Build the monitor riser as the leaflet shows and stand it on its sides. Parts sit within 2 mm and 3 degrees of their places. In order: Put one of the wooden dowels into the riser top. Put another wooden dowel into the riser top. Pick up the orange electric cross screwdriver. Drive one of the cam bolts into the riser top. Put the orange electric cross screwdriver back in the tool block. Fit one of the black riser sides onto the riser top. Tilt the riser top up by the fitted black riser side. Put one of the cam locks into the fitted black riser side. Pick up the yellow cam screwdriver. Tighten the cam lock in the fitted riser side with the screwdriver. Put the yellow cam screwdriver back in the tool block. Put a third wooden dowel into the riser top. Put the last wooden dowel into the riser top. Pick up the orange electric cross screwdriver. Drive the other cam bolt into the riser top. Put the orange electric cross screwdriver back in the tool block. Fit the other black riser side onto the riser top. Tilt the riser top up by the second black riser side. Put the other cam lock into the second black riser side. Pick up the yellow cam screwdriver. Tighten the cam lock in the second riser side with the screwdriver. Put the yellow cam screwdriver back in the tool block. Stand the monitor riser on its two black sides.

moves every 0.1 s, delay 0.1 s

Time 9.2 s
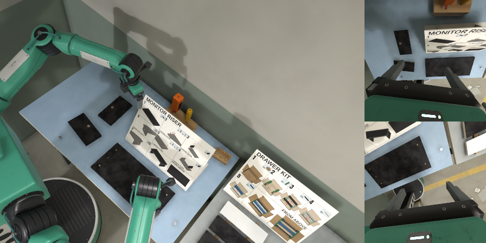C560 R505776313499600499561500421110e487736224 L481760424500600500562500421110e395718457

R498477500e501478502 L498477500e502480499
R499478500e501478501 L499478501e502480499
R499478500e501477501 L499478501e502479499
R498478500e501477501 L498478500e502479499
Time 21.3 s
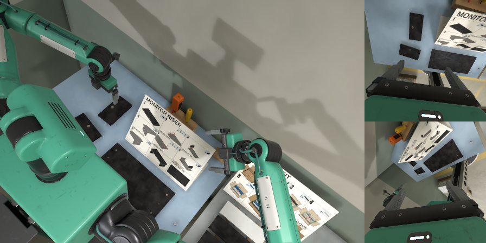C560 R551712345444575535510547413110e586677233 L454753419500600500578500437110e366682444

R479469543495534546500e506510508
R490467544491535550500e507514511
R503467544488535554500
R516472544485535557500
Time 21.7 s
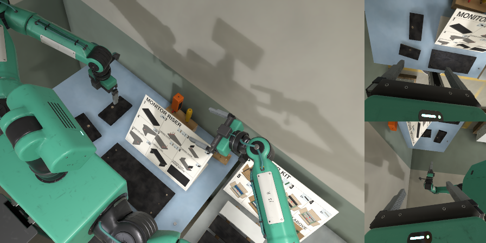C560 R544699364430537561441518421110e588681237 L454753419500600500578500437110e366682444

R528479543481536561500
R539489541479535564500
R547499538478535566500
R551510533477534567500
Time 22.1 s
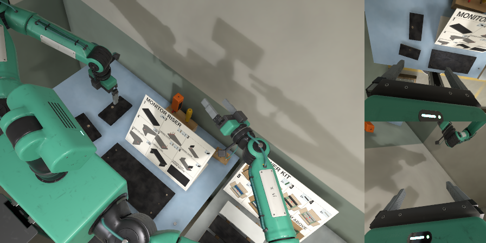C560 R559693384457504590438427473110e591685242 L454753419500600500578500437110e366682444

R550519528478532566500
R547528523479531565500e507513517
R541537516479531563500e506508519
R535544509478533561500e506506520
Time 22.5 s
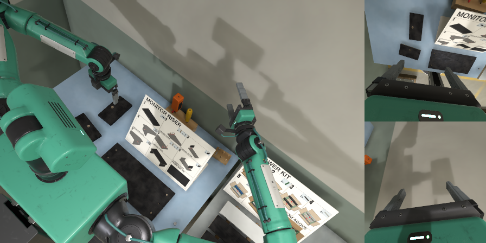C560 R577702394491511599512402512110e593689247 L454753419500600500578500437110e366681444

R526551502478533558500e505503522
R517555494477533554500e505502520
R508554487477533548500e504501521
R499551482476532543500e504499521
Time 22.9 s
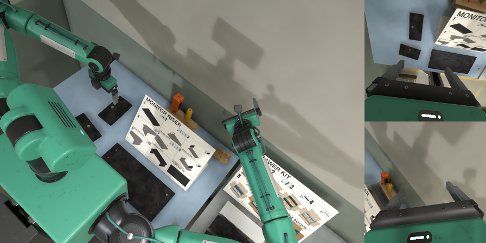C560 R587724395513548587586451514110e594691254 L454753419500600500578500437110e366681444

R493546477475530537500e503496522
R490537474475528531500e502491522
R488529472475525524500e502490520
R487521470476523519500e501488519
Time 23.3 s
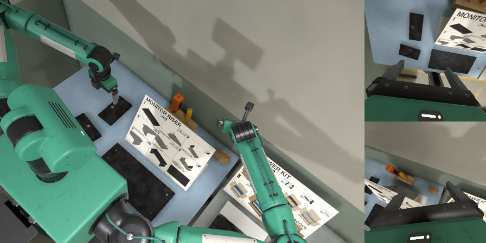C560 R584744383511585552597501477110e596688264 L454753419500600500578500437110e366682444

R488513471477520515500e500486520
R489508472478518511500e500486517
R491503474481515509500e499487516
R492500477483512507500e499488513
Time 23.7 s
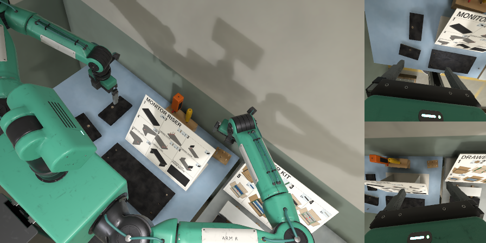C560 R580749373506597523587506452110e595684269 L454753419500600500578500437110e366681444

R493498480486510505500e499491511
R494496485489508503500e499492510
R495497488491506502500e499494509
R496498492494504501500e499495507
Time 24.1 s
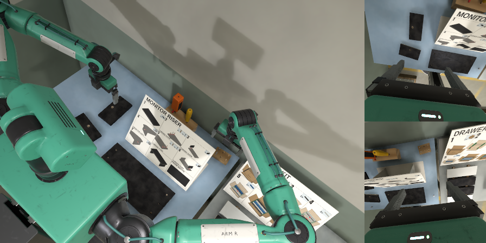C560 R578748365501600504579502439110e595680272 L454753419500600500578500437110e366681444

R498498496
R499499498
hold
hold
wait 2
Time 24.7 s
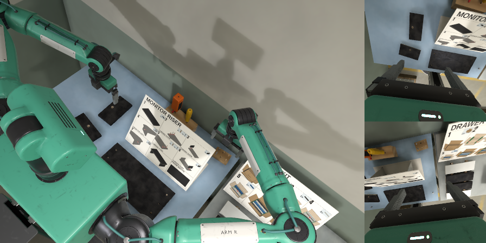C560 R578748364500600500578500437110e594678273 L454753419500600500578500437110e366682444

hold
R499499498
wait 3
R510514508500492500460
R521530517500484500460
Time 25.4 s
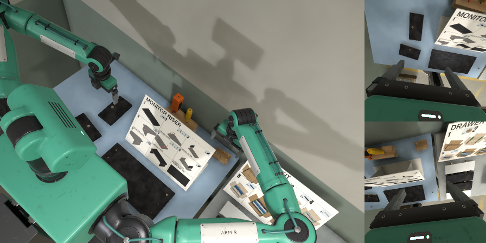C560 R578748364500600500578500437110e595678273 L454753419500600500578500437110e366682444

R527537521500481500460
R527537522500480500460
R527537521500480500460e500518527
R527537521501480500470e499518528
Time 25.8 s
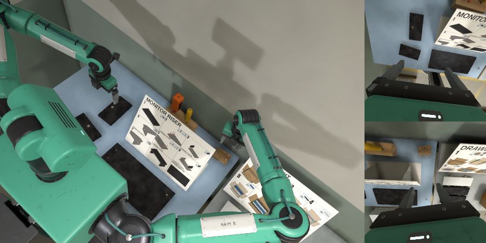C560 R589764374499600499593500463037e595687285 L454753419500600500578500437110e366682444

R526536521501481499500e497518529
R526537520501481499500 Le503500500
R524539519501482499500
R521541517501484499500
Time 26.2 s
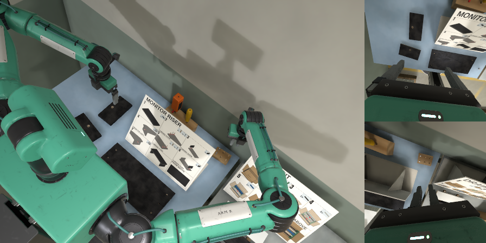C560 R599778381499600499599501487018e594693293 L454753419500600500578500437110e366682444

R515546511500488499500
R511547507500492500500
R506550504501496500500
R502550502e491531518
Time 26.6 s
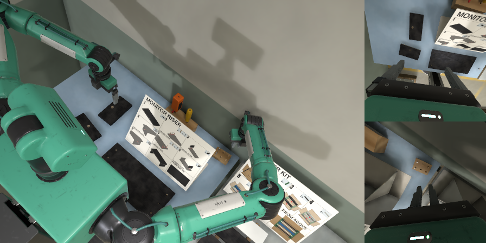C560 R606800388499600499600501506018e590709304 L454753419500600500578500437110e366681444

R500551500e489529517
R499549500e487531516
R499546499e486531515
R499540498e487528515
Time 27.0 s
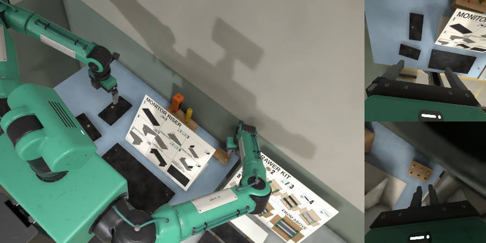C560 R606819388499600500600501506018e587718309 L454753419500600500578500437110e366681444

R499524499
R500507499
hold
hold
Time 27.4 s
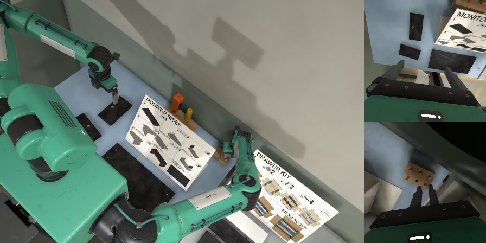C560 R606831388499600500600501506018e584725312 L454753419500600500578500437110e366681444

hold
hold
R499506496500499499500
R498514493
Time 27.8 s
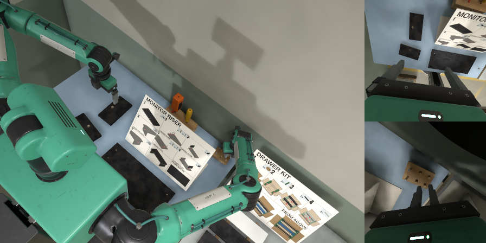C560 R606831388500600500600500507018e584725312 L454753419500600500578500437110e366681444

R498517494
R499515497
R499512499
R499508499
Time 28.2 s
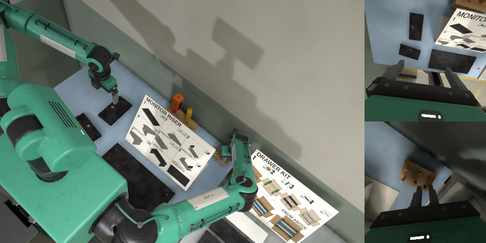C560 R606838386500600500600500507018e582729313 L454753419500600500578500437110e366681444

R498504499
hold
hold
R500499499500500500482
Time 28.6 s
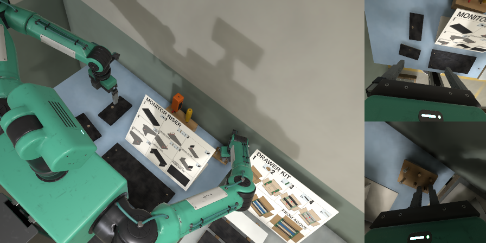C560 R606840386500600500600500507018e581731313 L454753419500600500578500437110e366681444

hold
hold
hold
R499496499
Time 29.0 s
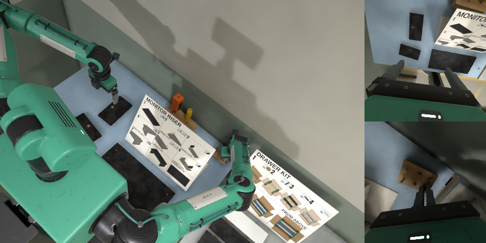C560 R606840386500600500600500507006e581731314 L454753419500600500578500437110e366681444

R499483499
R500467498
R500453498e514469490
R499447498e514466489
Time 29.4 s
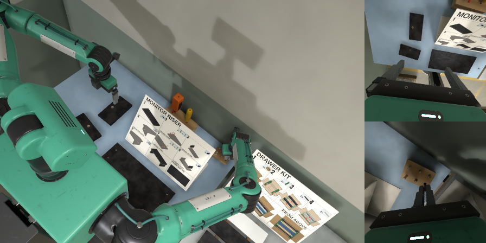C560 R606831386501600500600499507006e584726311 L454753419500600500578500437110e366681444

R499444499e512468490
R499444498e510471490
R498443498e508469488
R495446494e507470485
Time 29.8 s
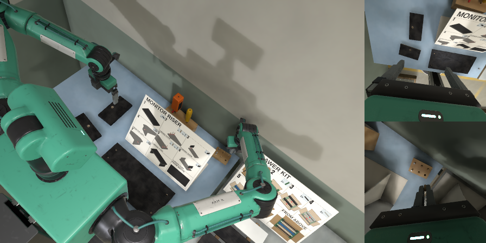C560 R606807386500600500600499507006e590711305 L454753419500600500578500437110e366681444

R487454483
R478462473
R470478464
R466491459e506491464
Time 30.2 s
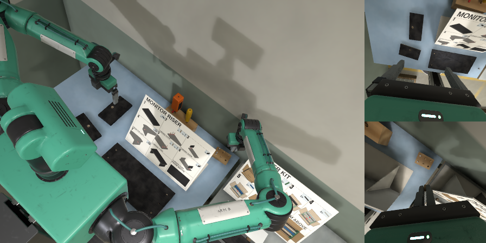C560 R599789378501600501600499507006e594699293 L454753419500600500578500437110e366681444

R463500457e502493467
R462503459
R460507460
R459510463
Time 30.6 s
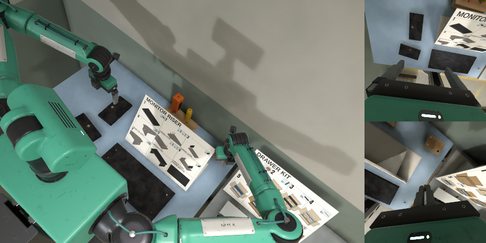C560 R582789359500600500600500507006e596696274 L454753419500600500578500437110e366681444

R459514466e500505483
R458517468e499506490
R457520471
R456522473
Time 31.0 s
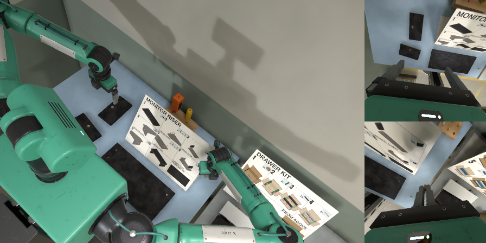C560 R565796345500600500600500507006e596699268 L454753419500600500578500437110e366681444

R456524474
R456524476500500500500
R457524477e499519510
R456525476e499520512
